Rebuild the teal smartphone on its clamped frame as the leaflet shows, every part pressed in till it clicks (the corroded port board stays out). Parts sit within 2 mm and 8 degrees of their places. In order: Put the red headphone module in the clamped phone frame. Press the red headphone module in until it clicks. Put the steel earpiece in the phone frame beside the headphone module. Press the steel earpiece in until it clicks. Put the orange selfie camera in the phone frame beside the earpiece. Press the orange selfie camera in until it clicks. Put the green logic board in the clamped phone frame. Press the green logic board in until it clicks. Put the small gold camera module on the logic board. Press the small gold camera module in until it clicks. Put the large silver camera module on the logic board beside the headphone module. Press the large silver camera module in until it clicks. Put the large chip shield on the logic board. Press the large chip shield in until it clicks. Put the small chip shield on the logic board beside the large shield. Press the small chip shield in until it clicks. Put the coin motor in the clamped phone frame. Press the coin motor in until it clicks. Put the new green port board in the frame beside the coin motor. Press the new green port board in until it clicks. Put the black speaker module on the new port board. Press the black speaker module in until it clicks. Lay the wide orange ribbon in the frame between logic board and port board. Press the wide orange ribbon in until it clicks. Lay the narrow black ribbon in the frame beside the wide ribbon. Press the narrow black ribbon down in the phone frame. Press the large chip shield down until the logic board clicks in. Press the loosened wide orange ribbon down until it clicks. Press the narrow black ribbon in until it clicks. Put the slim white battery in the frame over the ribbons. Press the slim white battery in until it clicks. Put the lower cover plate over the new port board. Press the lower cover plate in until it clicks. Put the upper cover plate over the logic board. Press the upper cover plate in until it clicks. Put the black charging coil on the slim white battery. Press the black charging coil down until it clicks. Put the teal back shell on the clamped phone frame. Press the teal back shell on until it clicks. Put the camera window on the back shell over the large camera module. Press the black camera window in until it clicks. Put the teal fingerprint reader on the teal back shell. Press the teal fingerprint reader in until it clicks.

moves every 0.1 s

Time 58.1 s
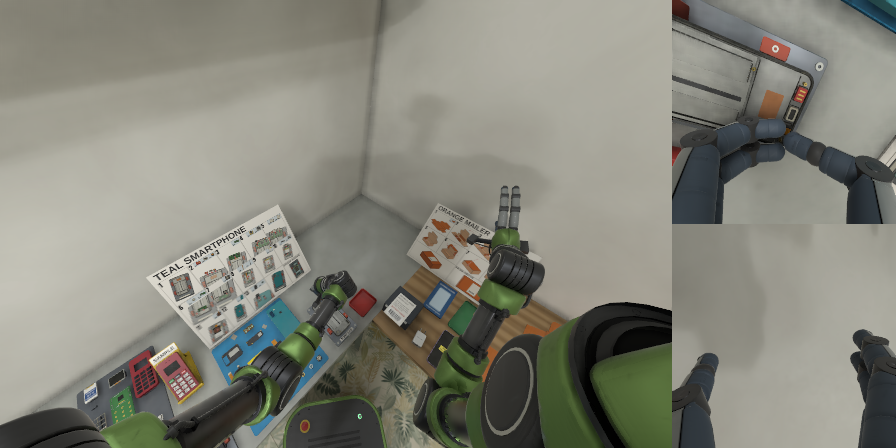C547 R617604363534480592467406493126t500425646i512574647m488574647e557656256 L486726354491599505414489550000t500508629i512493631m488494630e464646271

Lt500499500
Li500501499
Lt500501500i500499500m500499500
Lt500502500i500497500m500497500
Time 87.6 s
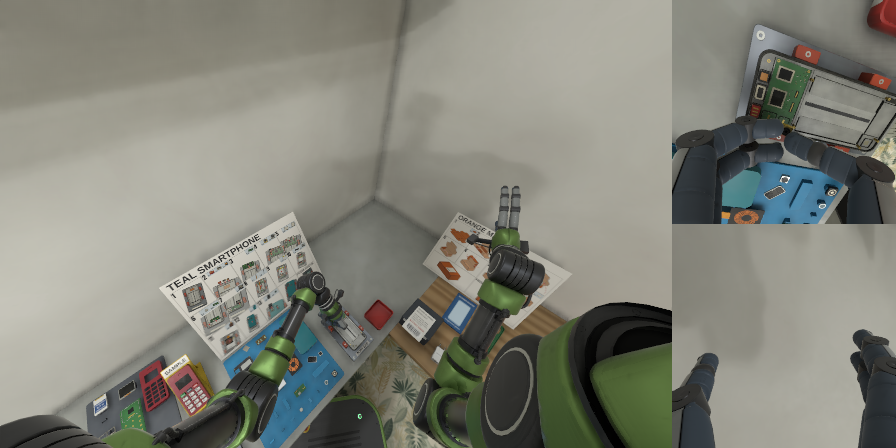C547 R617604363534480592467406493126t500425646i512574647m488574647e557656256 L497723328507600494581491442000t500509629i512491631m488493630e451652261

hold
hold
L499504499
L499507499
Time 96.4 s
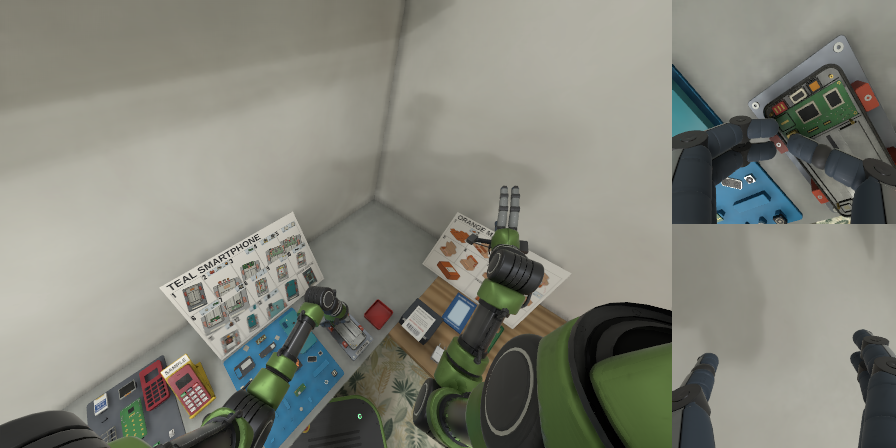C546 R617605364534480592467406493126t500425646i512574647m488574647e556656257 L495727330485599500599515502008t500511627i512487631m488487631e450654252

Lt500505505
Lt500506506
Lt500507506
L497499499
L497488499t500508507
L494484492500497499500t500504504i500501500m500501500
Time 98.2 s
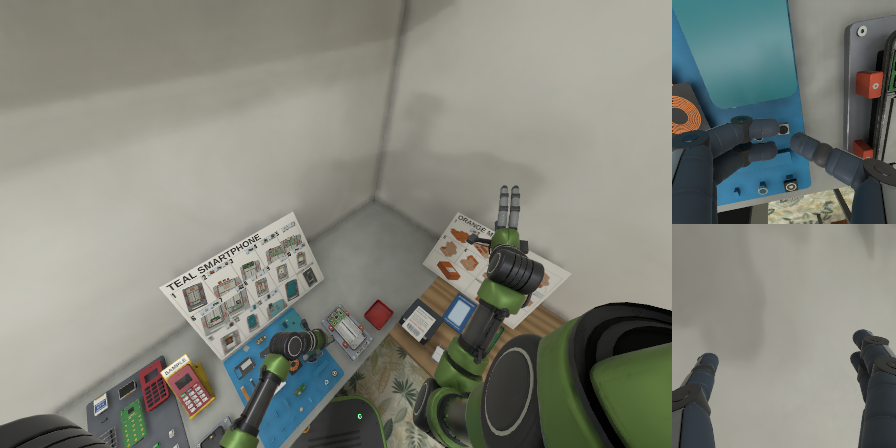C546 R617604363534480592466406493126t500425646i512574647m488574647e557656257 L484728306507600504589492545009t500514629i512488631m488487631e436654216

hold
L500507499
L501514499501499500500
L501516498
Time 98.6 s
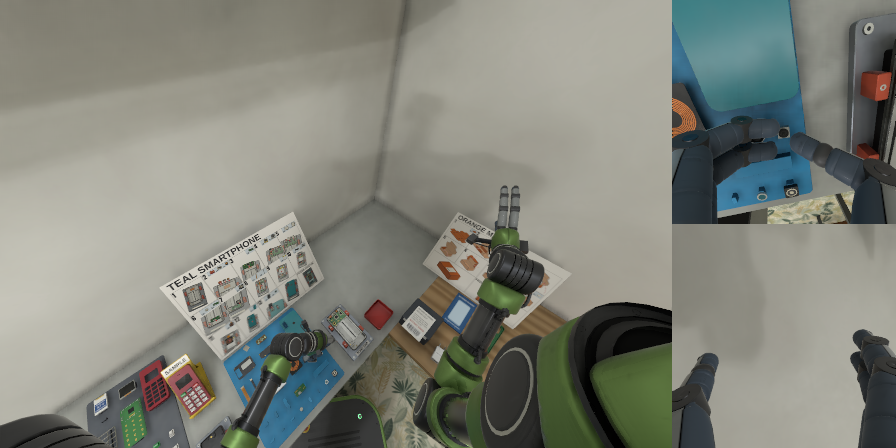C546 R617604364534480592466406493126t500425646i512574647m488574647e557656257 L484730306507600504589492546009t500514629i512488631m488487631e436654217

L500514498
L500509499
L500506499
hold
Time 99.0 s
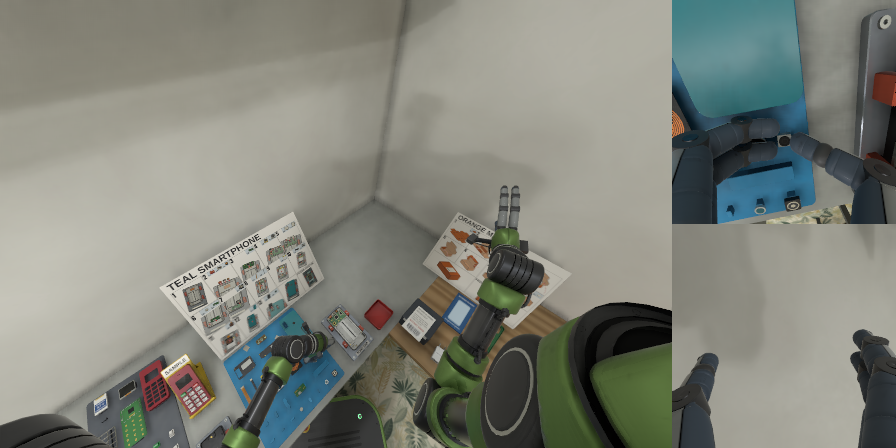C546 R617604364534480592466406493126t500425646i512574647m488574647e557656257 L484734306507600505588491546009t500514629i512488631m488487631e436654217

L499501499
hold
Lt500496500i500504500m500504500
Lt500495500i500505500m500505500
Lt500495500i500505500m500505500
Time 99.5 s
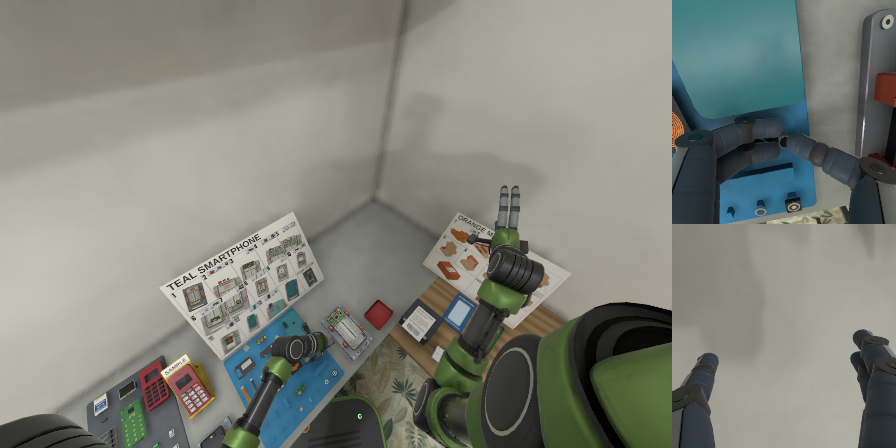C546 R617604364534480592466406493126t500425646i512574647m488574647e557656257 L484734306507600505588491546003t500511630i512491631m488490631e436654217

Lt500495500i500505500m500505500
Lt500498499i500501499m500502499
Lt500498498m500502498
hold
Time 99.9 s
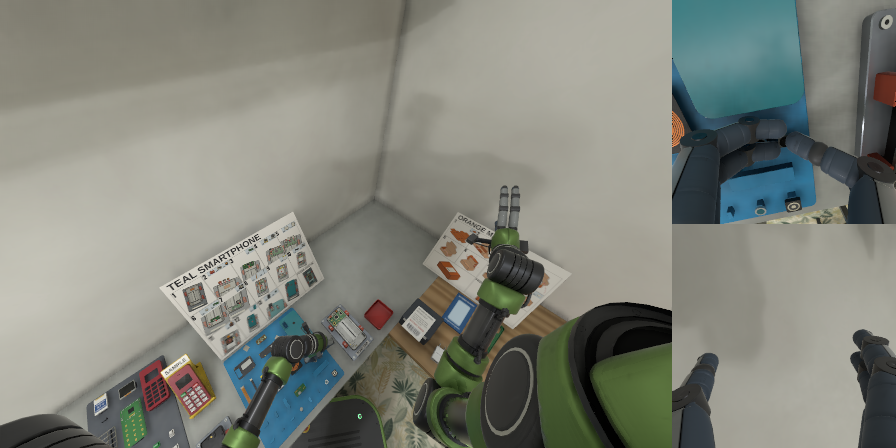C546 R617604364534480592467406493126t500425646i512574647m488574647e557656257 L484734306507600505588491546001t500510630i512493630m488490631e436654217

L500498499
L500496499
L500492499
L500490499
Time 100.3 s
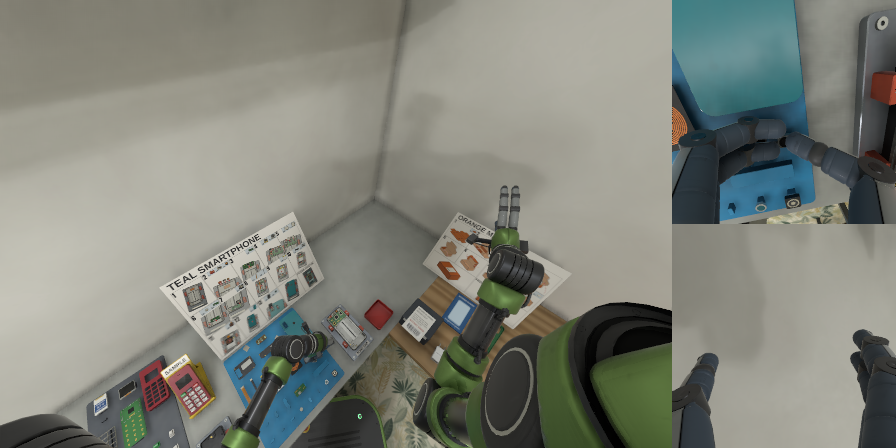C546 R617604364534480592466406493126t500425646i512574647m488574647e557656257 L484732306507600505589491546002t500510630i512493630m488490631e436654217

L500487499
L500487499
L499490499
hold
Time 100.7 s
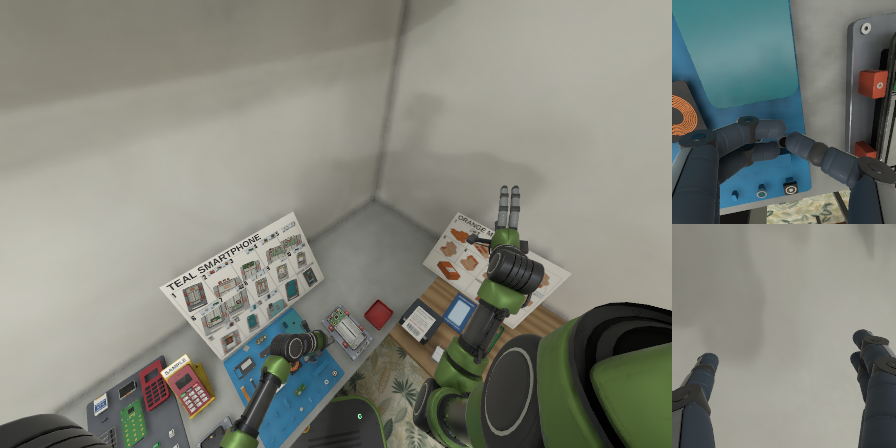C546 R617604364534480592466406493126t500425646i512574647m488574647e557656257 L484728306507600505589491546002t500510630i512493630m488490631e435654216

hold
hold
L503486508500499500500
L507475519500498500500
L513476534500497500500
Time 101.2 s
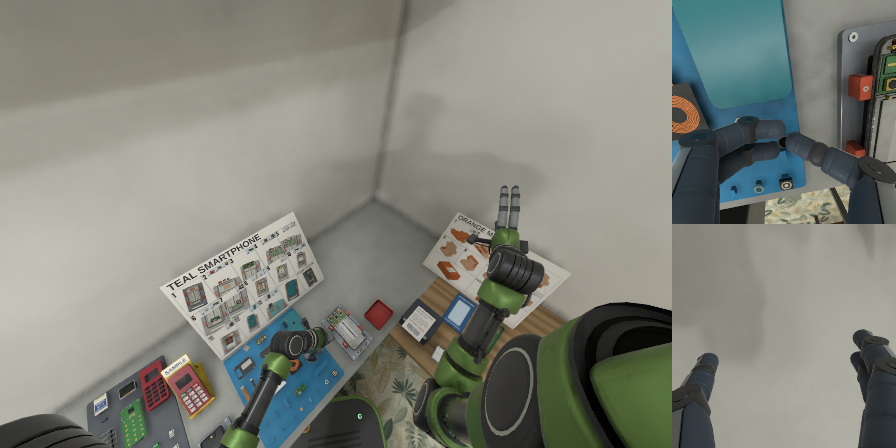C546 R617604364534480592466406493126t500425646i512574647m488574647e557656257 L485725308507600505588491547002t500510630i512493630m488490631e436654218

L517487545499495500500
L520495551499495500500
L519499553500495500500
L516501544501496500500
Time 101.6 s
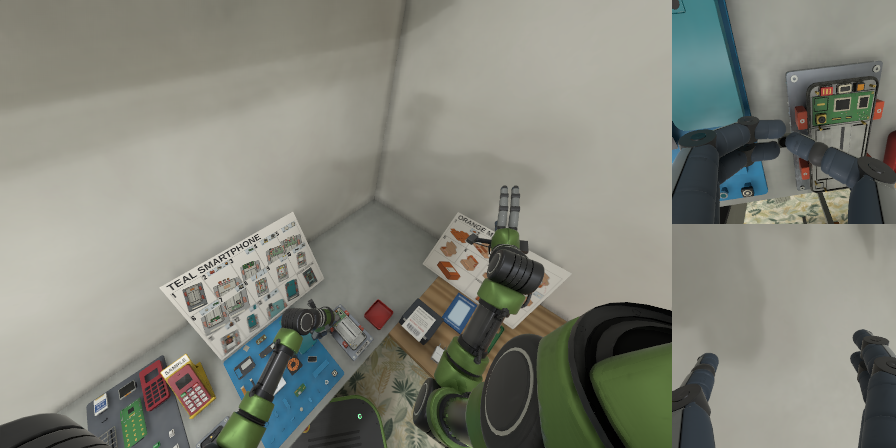C546 R617604363534481592467406493126t500425646i512574647m488574647e557656257 L491722324507600504585492551002t500510630i512493630m488490631e442656233

L512503533501497500500
L507502518
L503501508
hold
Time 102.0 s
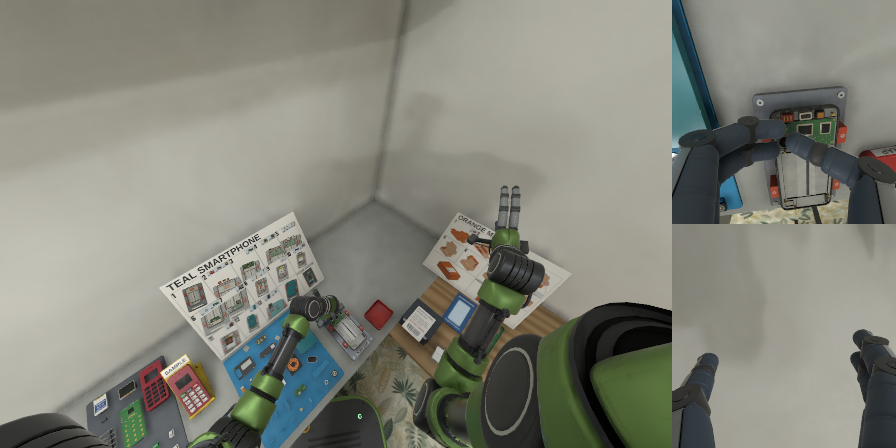C546 R617604363534480592467406493126t500425646i512574647m488574647e557656256 L494723333507600505584492554002t500510630i512493630m488490631e445656241

hold
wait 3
L499500498
hold
hold
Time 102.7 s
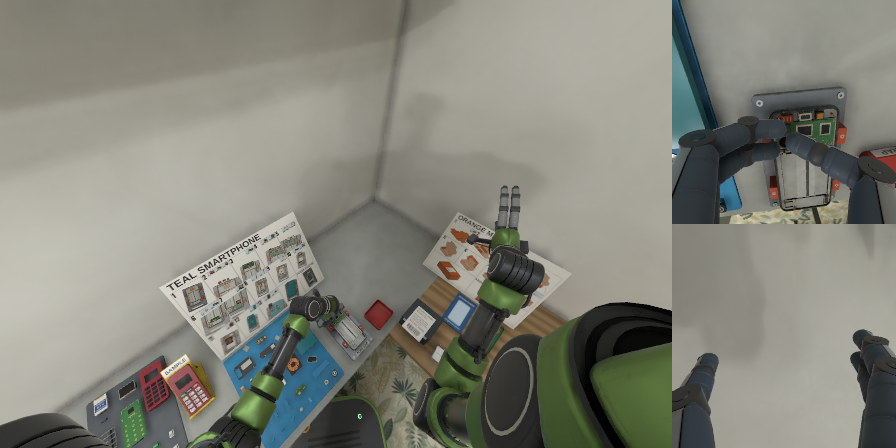C546 R617604363534480592467406493126t500425646i512574647m488574647e557656256 L494723333507600505584492554002t500510630i512493630m488490631e445656241

hold
L500504499
L500508499500499500500
L500509499
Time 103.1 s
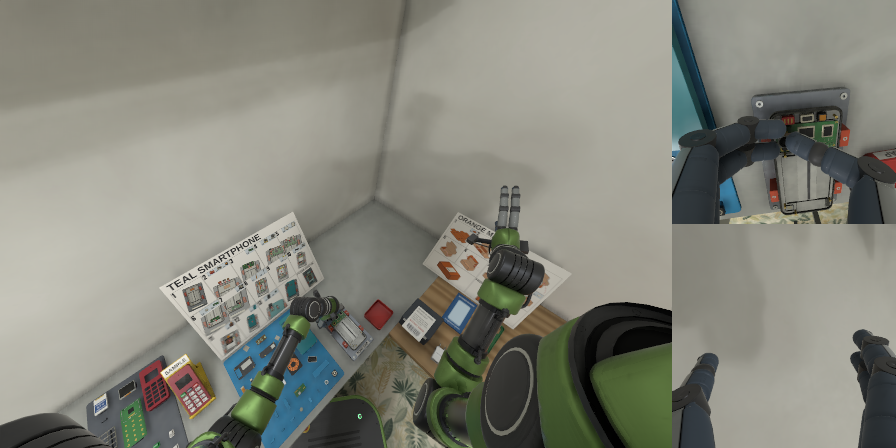C546 R617604363534480592467406493126t500425646i512574647m488574647e557656256 L494725333507600505584492554002t500510630i512493630m488490631e445656241

L499507499
L499504499
L499503499
hold
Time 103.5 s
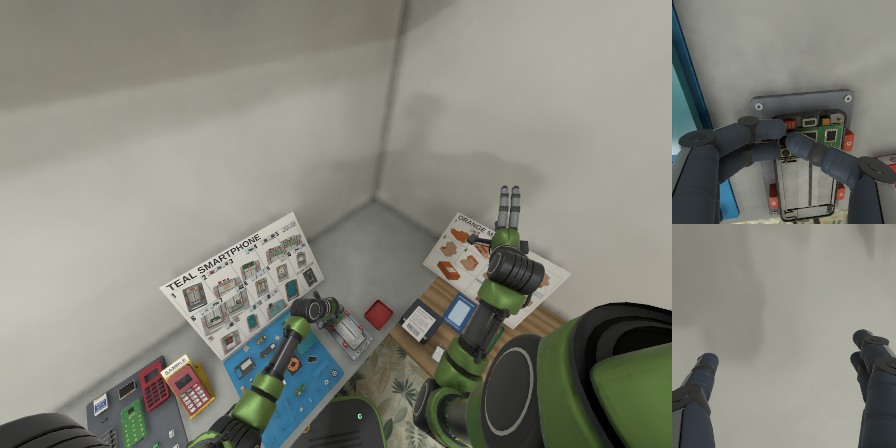C546 R617604363534480592467406493126t500425646i512574647m488574647e557656256 L494726333507600505584492554002t500510630i512493630m488490631e445656241

hold
Lt500499500m500501500
Lt500501500i500499500m500499500
Lt500503500i500497500m500498500
